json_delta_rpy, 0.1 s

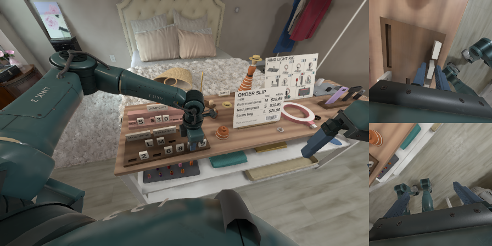R 338 -243 903, 0 0 -100, 0 -100 0, 110. L 425 91 706, 1 0 -100, -85 -52 -1, 24. Base. Head 17 44. Camera 108 24 1142, 69 21 -70, 29 -96 0

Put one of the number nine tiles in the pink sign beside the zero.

{"left": {"grip": 0.00}}
